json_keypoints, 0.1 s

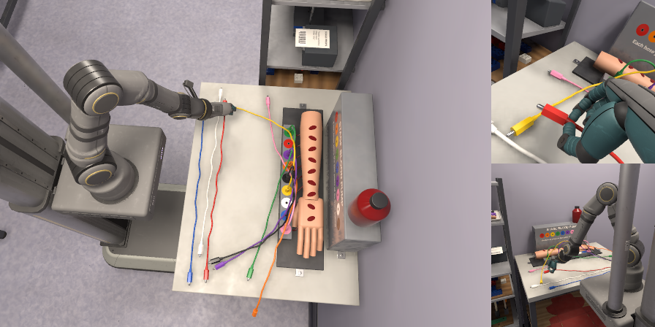R 364 279 877, 3 37 -93, 100 4 5, 0, tips 15 31 90, 16 46 91, 6 37 56. Base. Camera 485 -286 1901, -3 35 -94, 100 8 -1
{"arm": {"points": [360.3, 234.9, 988.3, 354.5, 278.8, 876.3, 374.5, 279.5, 877.4], "thumb": [14.6, 30.8, 90.1], "index": [15.6, 45.9, 91.2], "middle": [5.5, 36.6, 56.1]}, "base": [0.0, 0.0, 0.000]}

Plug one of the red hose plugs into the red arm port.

{"arm": {"points": [349.5, 253.3, 1044.3, 386.1, 269.4, 930.7, 404.1, 272.6, 938.8], "thumb": [15.6, 36.8, 87.1], "index": [16.6, 39.9, 88.2], "middle": [5.5, 36.6, 54.0]}, "base": [0.0, -0.1, 0.000]}
